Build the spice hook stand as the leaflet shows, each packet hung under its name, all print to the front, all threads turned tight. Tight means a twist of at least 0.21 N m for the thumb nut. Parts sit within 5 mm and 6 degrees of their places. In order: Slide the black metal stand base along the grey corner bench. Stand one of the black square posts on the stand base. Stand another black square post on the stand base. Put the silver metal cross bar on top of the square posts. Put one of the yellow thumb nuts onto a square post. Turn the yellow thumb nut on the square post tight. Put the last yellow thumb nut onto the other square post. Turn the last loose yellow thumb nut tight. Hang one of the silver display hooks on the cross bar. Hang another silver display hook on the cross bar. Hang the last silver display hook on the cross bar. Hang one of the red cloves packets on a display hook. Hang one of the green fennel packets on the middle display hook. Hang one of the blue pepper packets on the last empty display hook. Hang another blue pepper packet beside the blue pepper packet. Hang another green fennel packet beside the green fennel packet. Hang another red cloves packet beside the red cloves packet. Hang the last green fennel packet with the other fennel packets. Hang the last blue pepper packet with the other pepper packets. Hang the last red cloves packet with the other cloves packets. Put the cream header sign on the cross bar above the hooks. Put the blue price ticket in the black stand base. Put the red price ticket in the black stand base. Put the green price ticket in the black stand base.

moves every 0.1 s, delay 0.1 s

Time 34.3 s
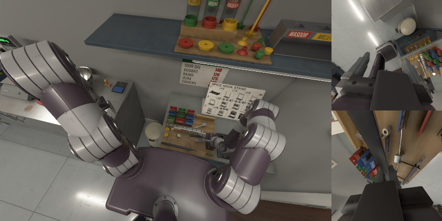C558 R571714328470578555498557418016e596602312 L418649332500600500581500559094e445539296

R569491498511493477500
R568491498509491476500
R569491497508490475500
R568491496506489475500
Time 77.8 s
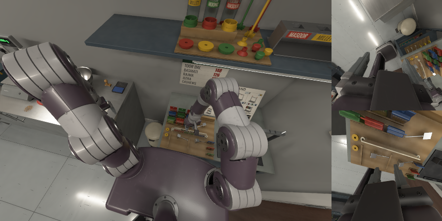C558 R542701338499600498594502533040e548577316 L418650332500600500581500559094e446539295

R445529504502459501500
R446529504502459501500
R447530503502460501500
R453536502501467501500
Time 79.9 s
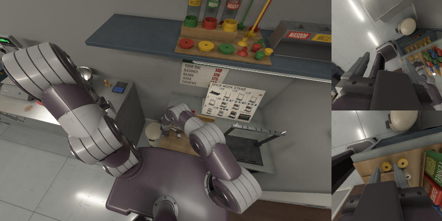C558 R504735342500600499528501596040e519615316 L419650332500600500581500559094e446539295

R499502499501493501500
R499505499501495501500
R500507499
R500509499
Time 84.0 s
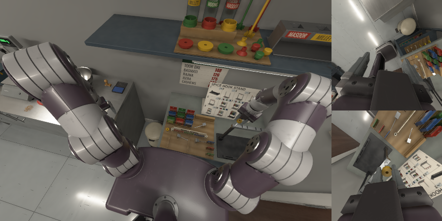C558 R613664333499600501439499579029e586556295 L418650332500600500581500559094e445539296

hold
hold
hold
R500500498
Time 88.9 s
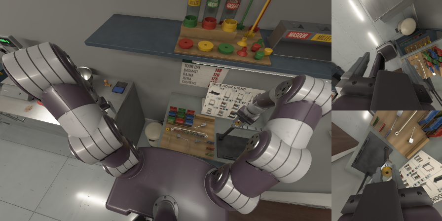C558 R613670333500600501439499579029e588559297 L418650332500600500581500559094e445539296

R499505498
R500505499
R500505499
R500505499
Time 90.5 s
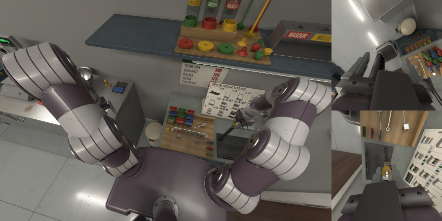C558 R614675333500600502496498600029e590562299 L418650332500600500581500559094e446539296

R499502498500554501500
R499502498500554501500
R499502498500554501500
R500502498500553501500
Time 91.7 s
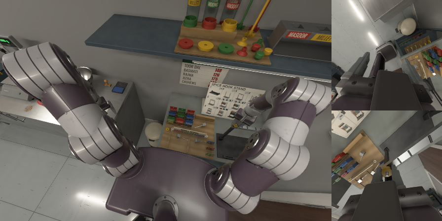C558 R614675333501600501570500429028e589562299 L418650332500600500581500559094e446539296

R499502498500554501500
R499502498500554501500
R500502498500554501500
R500502498500553501500
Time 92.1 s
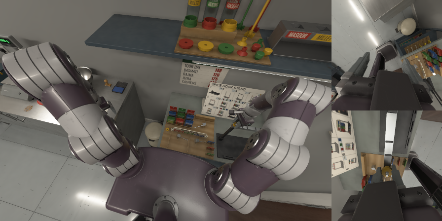C558 R613675333500600501497501400028e589562299 L418650332500600500581500559094e446539296

R500502498500553500500
R499502498500554500500
R499502499500554501500
R500502499500553501500
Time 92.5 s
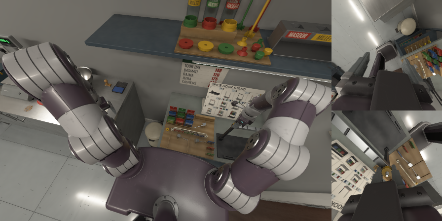C558 R613676333501600501426501432028e589562299 L418650332500600500581500559094e446539296

R500502498500553500500
R499502498500554500500
R499502498500551501500
R500502498500535501500
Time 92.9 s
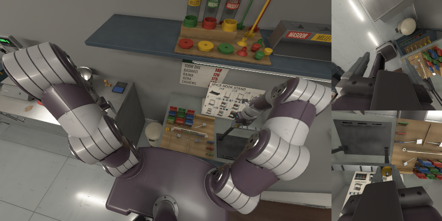C558 R613676333501600501400501506028e589563299 L418650332500600500581500559094e446539296

R500502498500518501510
R499502498500508500508
hold
R500499499
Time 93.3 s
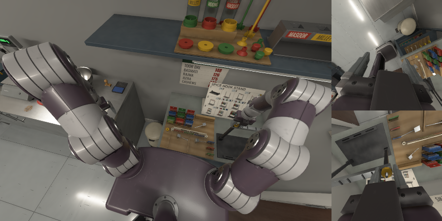C558 R613676333501600501405500531036e589563299 L418650332500600500581500559094e445539296

R500499499500496500500
R500499499500478500500
R500499499500459500500
R500499499500451500500
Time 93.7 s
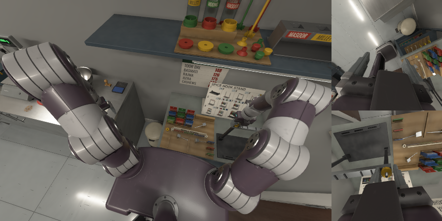C558 R613676333500600501400500508036e589563299 L418650332500600500581500559094e445539296

R500499499500449500500
R500499499500449500500
R500499498500449500500
R500499498500449500500
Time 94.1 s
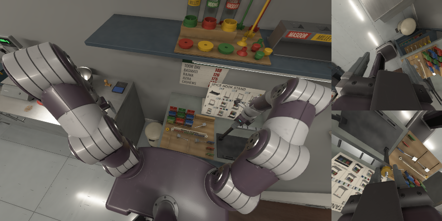C558 R613676333500600501423501436036e589563299 L418650332500600500581500559094e445539296

R500499499500449500500
R500500499500449499500
R499500499500449499500
R499499499500449500500
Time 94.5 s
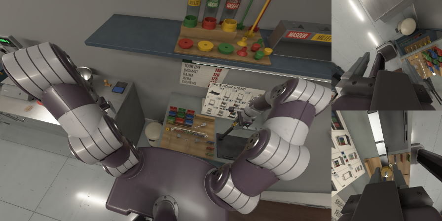C558 R613676333501600501490501401036e589563299 L418650332500600500581500559094e445539296

R500499499500449500500
R500499499500449500500
R500499498500449500500
R500499498500449500500
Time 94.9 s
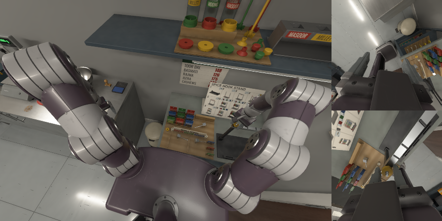C558 R613676333500600501562501422036e589563299 L418650332500600500581500559094e445539296

R500500499500449500500
R500500499500449499500
R500499499500450499500
R500499499500449500500
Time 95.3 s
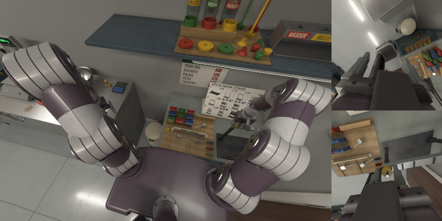C558 R613676333500600501599500488036e589563299 L418650332500600500581500559094e445539296

R500499499500449500500
R500499498500449499500
R500499499500449499500
R499500499500449500500
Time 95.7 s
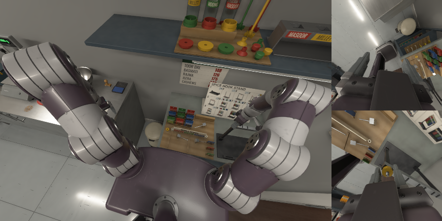C558 R613676333500600501579499561036e589563299 L418650332500600500581500559094e445539296

R499500499500449500500
R500499499500449500500
R500499499500452500500
R500499498500467500500
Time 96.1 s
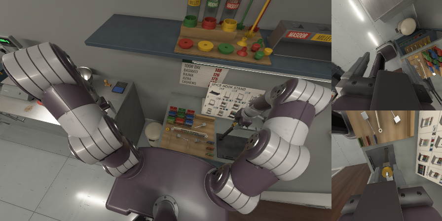C558 R613676333500600501515499599036e589563299 L418650332500600500581500559094e445539296

R500499498500483499500
hold
R500499499501499500500
hold
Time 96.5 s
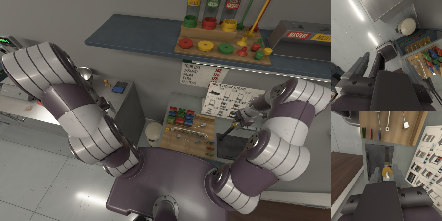C558 R613676333501600501491499600036e589563299 L418650332500600500581500559094e445539296

R500499499500500500464
hold
hold
hold
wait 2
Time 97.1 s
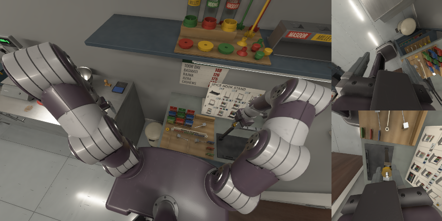C558 R613676333500600501491499600029e589563299 L418650332500600500581500559094e445539296

R500500499500522500500
R500500499500543501500
R500500498500550501500
R500500498500551500500
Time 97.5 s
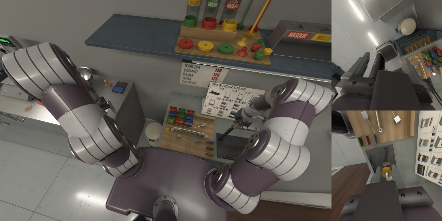C558 R613676333500600501532499595029e589563299 L418650332500600500581500559094e445539296

R499500498500551500500
R499500498500551501500
R500500499500551501500
R500500499500551501500
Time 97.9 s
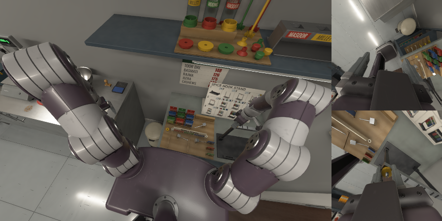C558 R613676333501600501589499546029e589563298 L418650332500600500581500559094e445539296

R499500499500551501500
R499500498500551501500
R499500498500551501500
R500500498500551501500
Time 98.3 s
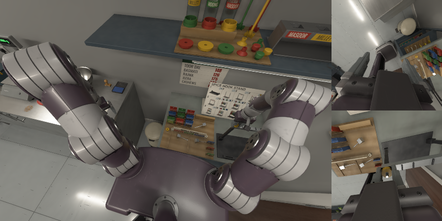C558 R613676333501600501596499470029e589563299 L418650332500600500581500559094e445539296

R500500499500551501500
R500500499500551501500
R499500499501551501500
R499500499501551500500
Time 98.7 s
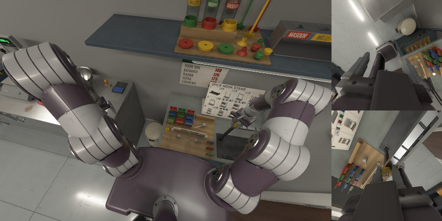C558 R613676333500600501548500412029e589563299 L418650332500600500581500559094e445539296

R500500499500551500500
R500500499500552501500
R500500499500551500500
R500500499500551500500
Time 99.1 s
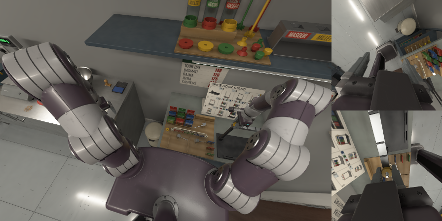C558 R613676333500600501472501404029e589563299 L418650332500600500581500559094e445539296

R500500498500551500500
R500500498500551500500
R499500498500551500500
R499500499500551500500
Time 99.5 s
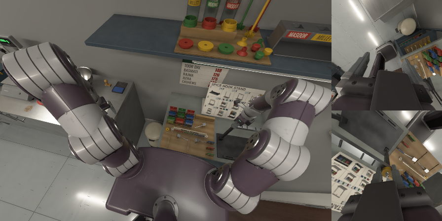C558 R613676333500600501413501451029e589563299 L418650332500600500581500559094e445539296

R500500499500551501500
R500500499500548501500
R500500499500533500500
R499500499500517500510
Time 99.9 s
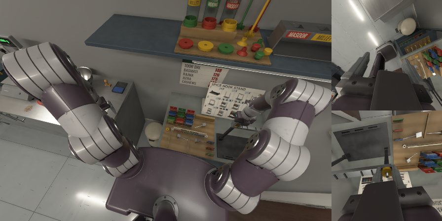C558 R613676333500600501402500521029e589563299 L418650332500600500581500559094e445539296

R500499499500507500507
R500499499
hold
R500499499500496500500
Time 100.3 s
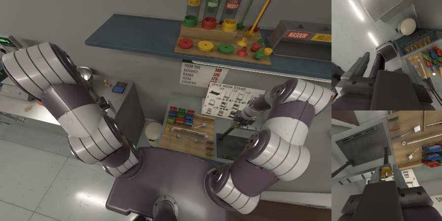C558 R613677333500600501405500531036e589563299 L418650332500600500581500559094e445539296

R500499499500477500500
R500499498500458500500
R500499498500449500500
R500499499500447500500
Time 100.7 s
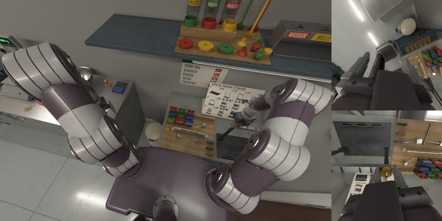C558 R613676333500600500401500488036e589563299 L418650332500600500581500559094e445539296

R500499499500447500500
R500499499500447500500
R500499499500447500500
R500500499500448500500
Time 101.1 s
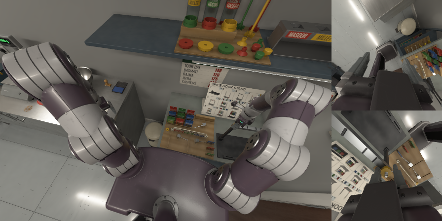C558 R613676333500600500440501420036e589563299 L418650332500600500581500559094e445539296

R500500499500448500500
R500499499500447500500
R500499499500447500500
R500499498500447500500
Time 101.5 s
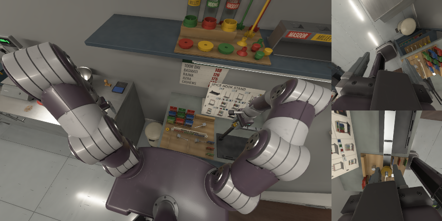C558 R613676333500600501516501401036e589563299 L418650332500600500581500559094e445539296

R500499498500447500500
R500499499500447500500
R499499499500448500500
R499499499500447500500
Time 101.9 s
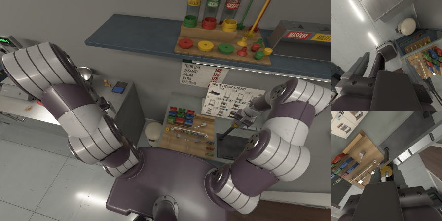C558 R613676333500600501582500442036e589563299 L418650332500600500581500559094e445539296

R500499499500447499500
R500500499500447499500
R500500498500447500500
R500499498500448500500
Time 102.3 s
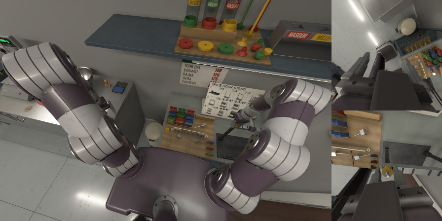C558 R613677333500600501598500519036e589564299 L418650332500600500581500559094e445539296

R500499499500448500500
R500499499500450500500
R500499499500465500500
R500499499500482500500
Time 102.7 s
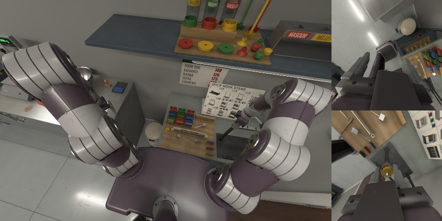C558 R613677333500600500559500581036e589564299 L418650332500600500581500559094e445539296

hold
hold
hold
R500499498501500500464
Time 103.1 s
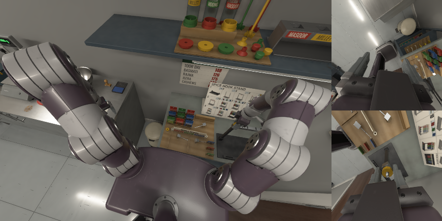C558 R613676333500600500551500586036e589564299 L418650332500600500581500559094e445539296

hold
hold
hold
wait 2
R499500499500522500500
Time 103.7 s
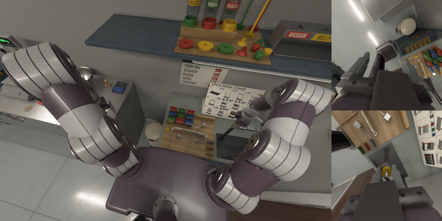C558 R613676333500600501551499586029e589563298 L418650332500600500581500559094e445539296

R499500499500545500500
R500500499500552500500
R500500499500552500500
R500500498500553500500
